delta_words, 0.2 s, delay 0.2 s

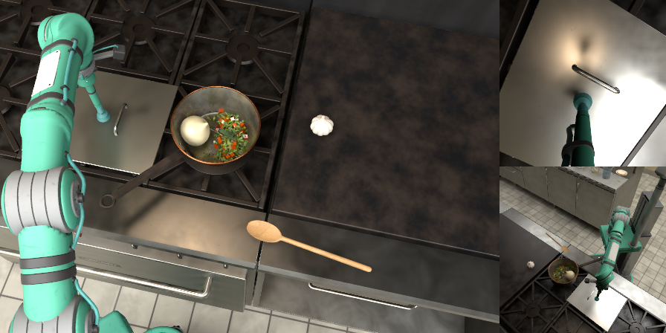R -343 1126 658, 0 100 0, 45 0 -89, 0. Camera 1134, 2 91 42, 100 -2 0

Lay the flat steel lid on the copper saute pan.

R left 1 down 8 near 1 tipaway 0
